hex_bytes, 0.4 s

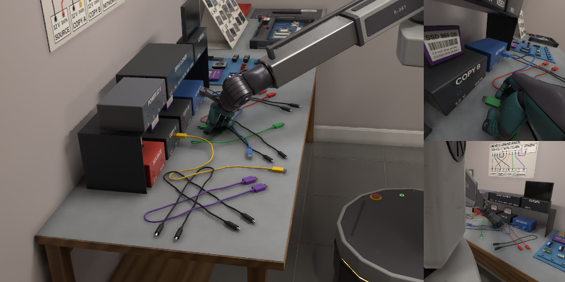R -52 780 1596, -47 88 0, 8 4 100, 11, tips 17 26 104, 18 68 104, 6 36 86, -9 32 78, -18 32 70. Base. Camera 777, -2 46 89, 100 4 0

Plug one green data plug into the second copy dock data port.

8017FE807800800800F8080083B80480F7B07F2800800800800800800800800800800800800
